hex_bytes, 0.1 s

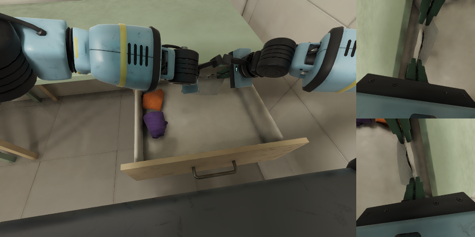R 159 377 428, -37 74 57, -12 -64 76, 3. L 55 378 411, 21 74 64, 12 64 -76, 3. Base. Head -8 58. Camera 1179, 0 85 53, 100 0 0

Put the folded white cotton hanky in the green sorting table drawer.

7DA7F285F7DC8057FAF857E380E867818801805F80800800800800800
